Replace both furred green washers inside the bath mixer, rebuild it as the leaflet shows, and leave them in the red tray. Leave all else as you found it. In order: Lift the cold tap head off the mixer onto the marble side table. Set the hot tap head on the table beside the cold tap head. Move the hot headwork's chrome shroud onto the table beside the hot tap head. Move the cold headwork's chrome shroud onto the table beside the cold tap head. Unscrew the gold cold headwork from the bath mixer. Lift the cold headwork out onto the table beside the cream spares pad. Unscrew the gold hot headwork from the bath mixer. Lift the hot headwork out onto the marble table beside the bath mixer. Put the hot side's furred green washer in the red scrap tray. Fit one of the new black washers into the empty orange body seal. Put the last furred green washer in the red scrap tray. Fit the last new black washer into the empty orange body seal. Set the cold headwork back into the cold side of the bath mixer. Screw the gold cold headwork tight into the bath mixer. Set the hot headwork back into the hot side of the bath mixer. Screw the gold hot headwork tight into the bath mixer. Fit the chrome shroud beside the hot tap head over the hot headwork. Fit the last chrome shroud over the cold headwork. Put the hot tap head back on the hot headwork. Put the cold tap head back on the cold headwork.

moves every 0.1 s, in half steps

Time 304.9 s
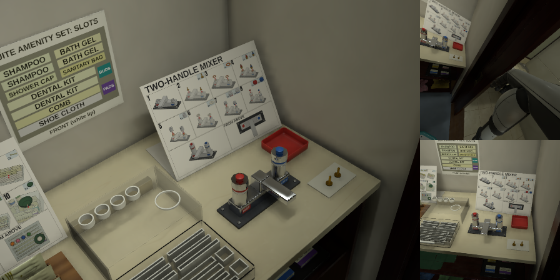C540 R675648385501600501490500599137t521485675i530648677m506649678r482650673l460647646e647644276

hold
R500496500
R500486500e500486500
R502472500e500472500
R502460500e500462500
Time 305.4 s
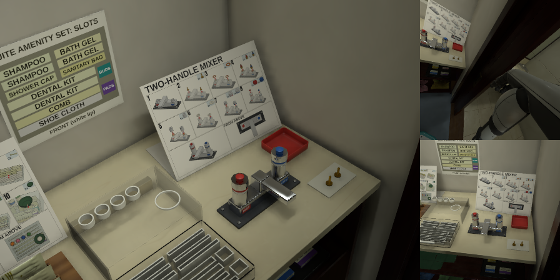C540 R675644385501600501490499599137t521485675i530648677m506649678r482650673l460647646e647641277

R500452500e502458504
R500448500e502456504
R502456500e500458502
R502462500e500460500
R500462500e500460500
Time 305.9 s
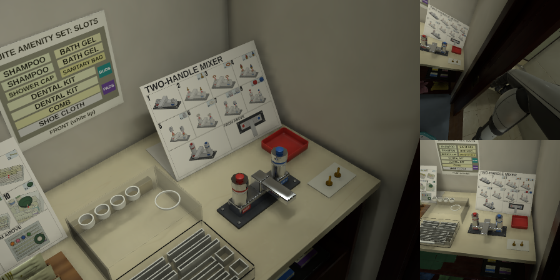C540 R675631385501600500490500599137t521485675i530648677m506649678r482650673l460647646e647629277

R500458500e500460500
R500460500e500460500
R500460500e500460500
R502462500e500460500
R502460500e500460500
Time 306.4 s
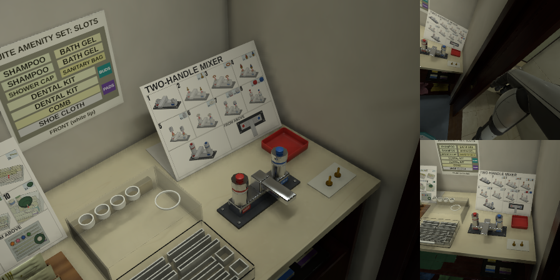C540 R675620385501600500490500599137t521485675i530648677m506649678r482650673l460647646e647618277

R500460500e500460500
R500460500e500460500
R500464500e498460496
R502476502e495464492
R500490500
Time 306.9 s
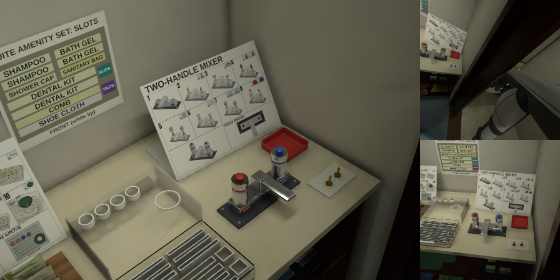C540 R675612385501600501490500599137t521485675i530648677m506649678r482650673l460647646e647608277

R500498500
hold
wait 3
Rr500499500
Ri502500500m501500500r500474501l501492504
Ri503500500m502500500r501433485l504456509
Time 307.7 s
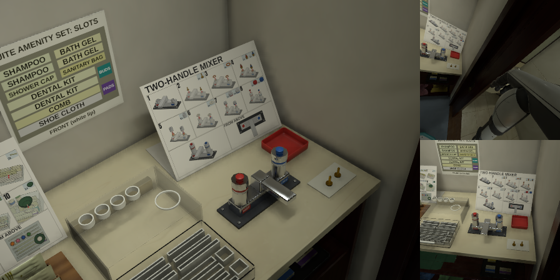C540 R675612385501600501490500599137t521485675i531648677m506649678r482629674l461640650e647607276

Ri503500500m503500500r503415443l509417484
Rr503445429l509424442
Rr502481451l505465438
Rr501498483l500496462
Rl501500491
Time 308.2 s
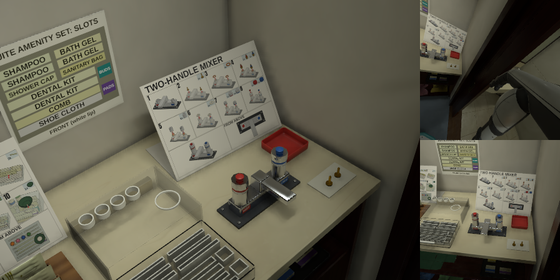C540 R675612385501600501490499599137t521484675i533648677m509649678r486556601l469555590e647607276

Rr500501493l501500495
Rr500500497 B505501506
Rr500500497l500500498 B514504516
Rr500501498l500500499 B526508529
Rr500501498 B536511541
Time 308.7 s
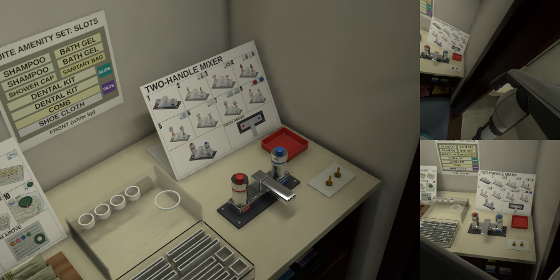C540 R668612390500600501485499599137t521484675i533648677m509649678r486556595l470555585e645607281

B544514551
B551517558
B558520566
B560520570
B562521573
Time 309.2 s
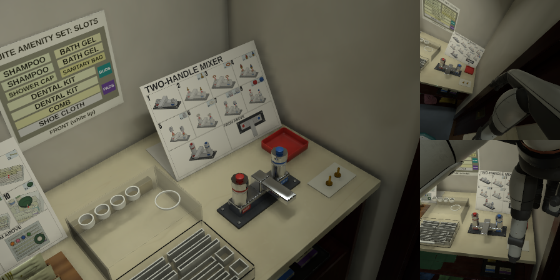C540 R630612416500600501463499593137t521484675i533648677m509649678r486557594l470555585e633607305

B562521572
B559521569
B555519564
B548516556
B540513547
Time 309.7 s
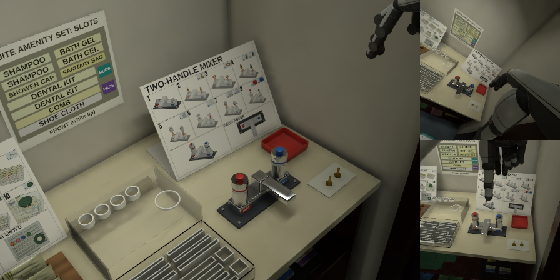C540 R580612435501600500440500580137t521484675i533648677m509649678r486557594l470555585e611607329

B532510537
B521506525
B511503512
hold
hold
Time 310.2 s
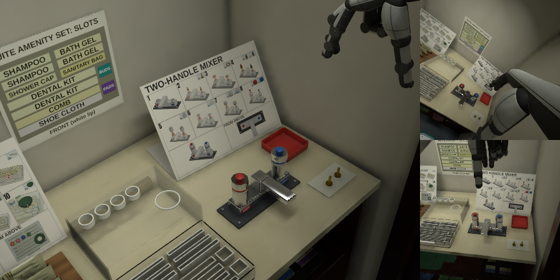C540 R567612437501600501435500576137t521484675i533648677m509649678r486557594l470555585e607607332

hold
hold
R488500527t500501500i500497501m500499500
R474500554t500506501i500491501m500493500
R460502581t500511501i500486501m500488500
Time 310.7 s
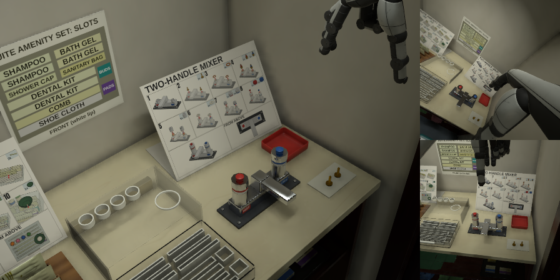C540 R565612442500600501435500576137t521487676i533643678m509647678r486557594l470555585e606606337

R453502594t500515501i500489500m500488500
R450502602t500513500i500490499m500488500
R450500602t500512500i500490500m500488500
R450500602t500513500i500489500m500488500
R449504600502502502500t500513500i500488500m500488500
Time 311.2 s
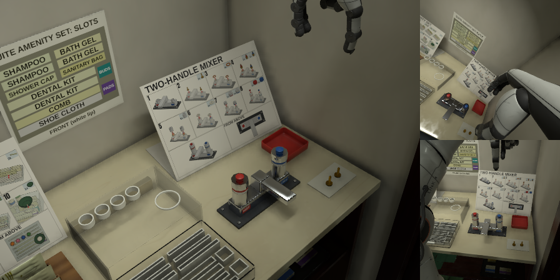C540 R552612468501600500435501576094t522509677i533623678m509625678r486557594l470555585e601603364

R451516598t500511500i500489500m500488500
R457534590t500510500i500488500m500488500
R469566563t500509500i500495500m500488500
R483592535502500504500t500507500i500495500m500495500
R493604515t500502500i500496500m500497500
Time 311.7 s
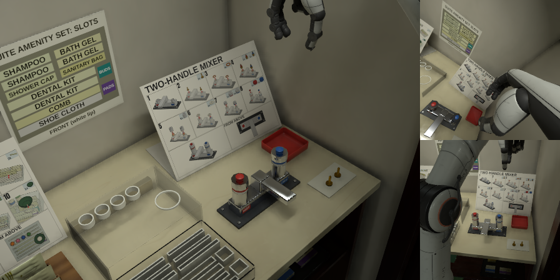C540 R541626489501600499435502576062t522525677i533609678m509607678r486557594l470555585e596606379

R500608502t500498500i500499500
R504608496t500507499i500496499m500494499r500501498l500500498
R504610496t500502500i500499500m500499500r500500499l501500500
R502612498t500507499i500496499m500497499r500500499l501500499
R502612498t500498500i500501500m500502500r500500501l500500501
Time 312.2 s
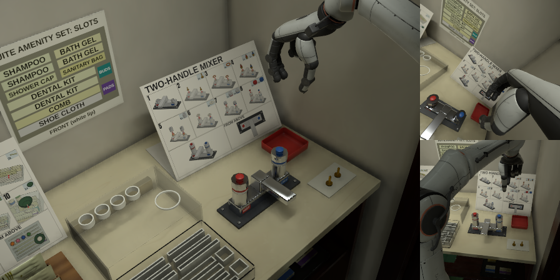C540 R541656489500600499435500576054t522529676i533604678m509604677r486557593l470555584e598604371

R502608496
R504608496
R502612498
R502608498
R502590498
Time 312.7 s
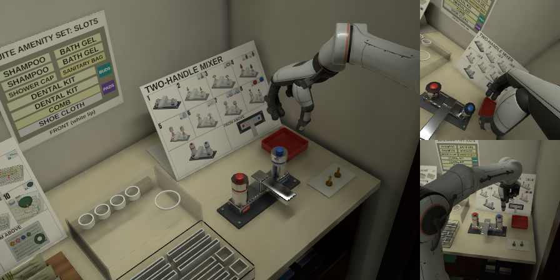C540 R541686489500600499435500576057t522528676i533605678m509605677r486557594l469555585e598604371

R502564498
R502534498
hold
R502498498
hold
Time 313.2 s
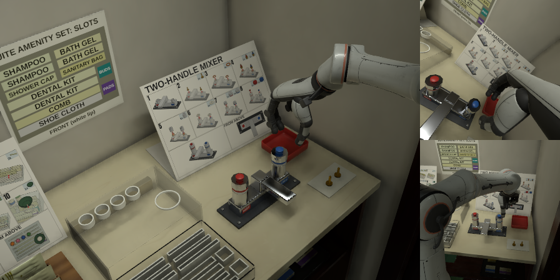C540 R541695489500600500435500576057t522528676i533605678m509605677r486557594l469555585e598604373

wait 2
R502498498
hold
R502498498
hold
R500498498
hold
R491506493
R477518484
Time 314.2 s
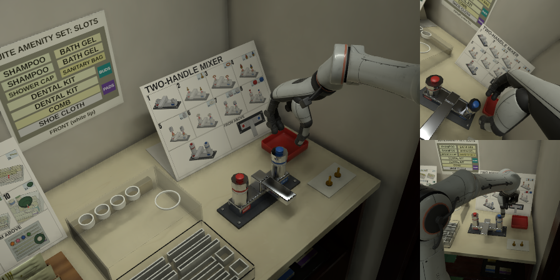C540 R541695489500600500435500576057t522528676i533605678m509605677r486557594l469555585e598604372

R472532480
R481544483
R491548491
R498546496
R502532498
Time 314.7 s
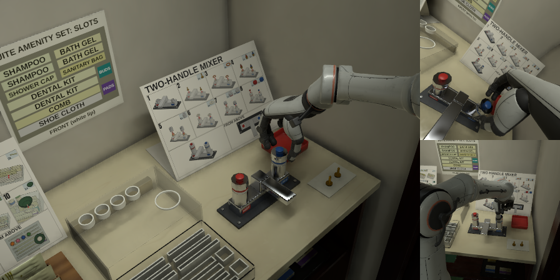C540 R536707485500600500435500576057t522528676i533605678m509605677r486557594l469555585e596605374

R502514500
hold
hold
Rt500504500i500496500m500496500
hold
Rt500504500i500496500m500496500
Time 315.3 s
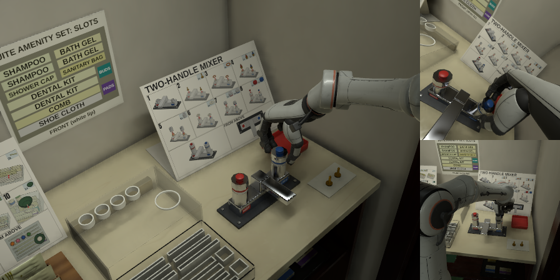C540 R536709486500600500435500576051t522531676i533602678m509602677r486557594l469555585e596605375

Rt500503500i500496500m500496500
Rt500503500m500496500
Ri500497500m500496500
Rt499503500i500496500m500496500
Rt499503500i500501500m500496500
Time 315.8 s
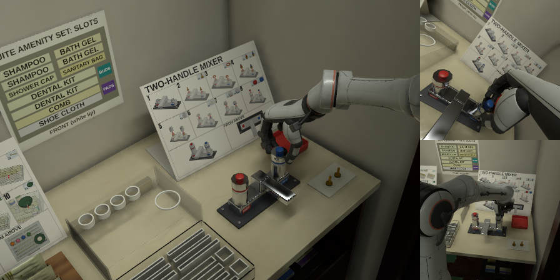C540 R536709486500600500435500576041t521535676i533598678m509596678r486557594l469555585e596605375

Rt500499500m500500501
Rt501513497i499493498m500495498r500500498l501500498
Rt502528493i499485497m500487495r500500496l501501496
Rt504538487i498480495m499482492r500500496
Rr500500496l501501496
Rt504538487i497480495m499481493r500500496l501501497
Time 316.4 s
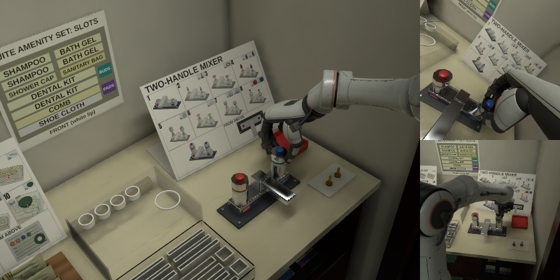C540 R536709485500600500435500576037t521538676i534597678m508594677r486557589l470556580e596605375

Rm500482493r500500496l501501497
Rr500501496l500501497
hold
R500494498t504535489i498481495m500483494r499501496l500501497
R500488498t503528492i499485496m500487496r499501496l500501497
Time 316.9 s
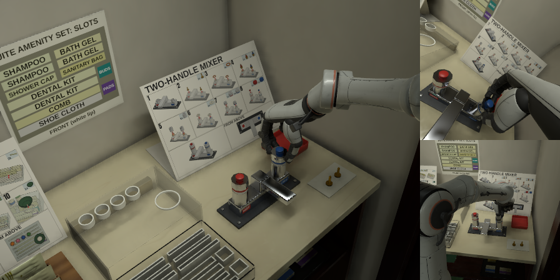C540 R536709485500600500435500576037t521538676i533597678m509594677r486558583l470558575e596605375

R500482498l500501497
R500476498t504532490i498482495m499484494r500502498l500501498
R500470498t504536488i497480495m499482493
R502480500t504535488i497481494m500483493r500502499
R502486500t503528492i497484496m500487495r499502498
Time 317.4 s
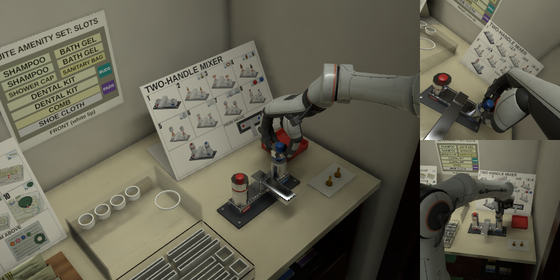C540 R536704485500600500435500576036t521538676i534597678m508594678r486560580l469560572e597604373

Rt503526492i498485496m500488495
Rr500501499
R500498500
hold
R492490503
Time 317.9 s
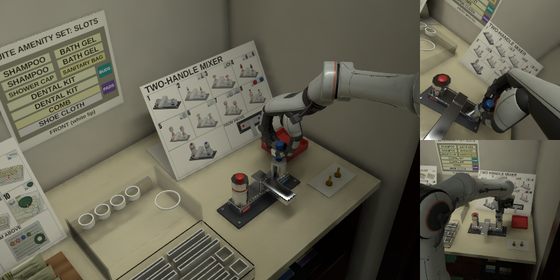C540 R536703486500600500435500576037t522537676i534597678m509594678r486561579l469560572e597604373

R479478508
R453476520
R426486534500498500500
R409502539
R405512539500498500500t502529492i497484496r499500500
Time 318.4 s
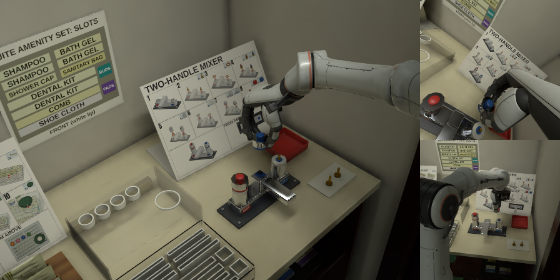C540 R521700492500600499435501576037t522537676i534597678m509594678r486561579l469560572e591607382

R418526534t503533490i497482495m499485494
R440544525502498502500t503537488i497480494m499484494
R465560515t503538487i498479494m500483493
R482570505
R496574502
